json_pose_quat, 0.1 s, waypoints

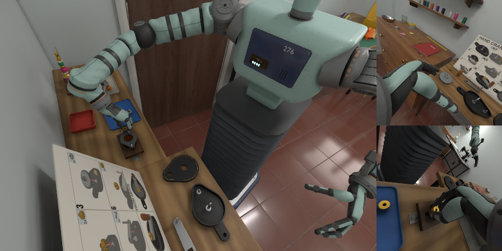R 513 -263 60, 0 1 -100, -41 91 0, 8, tips 13 28 104, 20 50 105, 4 49 105. L 340 322 154, 54 -71 -45, -72 -67 19, 81, tips 13 10 103, 18 -89 104, 3 -89 105. Base. Camera 682 184 601, -50 -42 -76, -71 70 8
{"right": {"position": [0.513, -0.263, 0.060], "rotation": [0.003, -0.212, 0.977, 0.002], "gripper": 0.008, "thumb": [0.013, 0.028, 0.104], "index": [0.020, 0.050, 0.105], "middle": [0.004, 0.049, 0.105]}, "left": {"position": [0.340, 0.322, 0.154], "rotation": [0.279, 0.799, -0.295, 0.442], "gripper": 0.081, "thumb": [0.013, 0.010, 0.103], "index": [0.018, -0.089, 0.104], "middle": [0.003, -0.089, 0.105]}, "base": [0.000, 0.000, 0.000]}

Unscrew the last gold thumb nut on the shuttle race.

{"right": {"position": [0.511, -0.262, 0.061], "rotation": [-0.003, -0.342, 0.940, 0.003], "gripper": 0.000, "thumb": [0.012, 0.050, 0.094], "index": [0.018, 0.038, 0.101], "middle": [0.004, 0.037, 0.100]}, "left": {"position": [0.340, 0.323, 0.154], "rotation": [0.280, 0.799, -0.295, 0.443]}}
